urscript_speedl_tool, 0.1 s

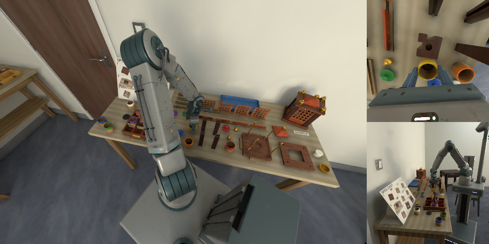R 60 678 503, 0 100 0, 4 0 -100, 51. Base. Head -55 52. Camera 743, 0 79 62, 100 0 0

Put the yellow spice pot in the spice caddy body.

speedl(in_tool([-0.128, -0.050, -0.152, 0.01, -0.01, -0.52]), a=5)
rq_move(160)
set_base([0.000, 0.000, 0.00])
set_head([0.00, 0.00])
